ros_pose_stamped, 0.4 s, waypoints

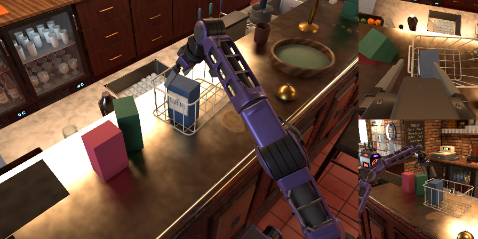R 656 -30 226, 51 2 -86, 5 -100 1, 80. Camera 84 501 797, 52 -49 -70, -69 -72 -1
pose: {position: {x: 0.6563, y: -0.0304, z: 0.2263}, orientation: {x: -0.964, y: -0.024, z: -0.266, w: 0.001}}
gripper: {position: 0.0799}

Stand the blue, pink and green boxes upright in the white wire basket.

pose: {position: {x: 0.6905, y: 0.1193, z: 0.2120}, orientation: {x: -0.922, y: 0.163, z: -0.346, w: -0.066}}
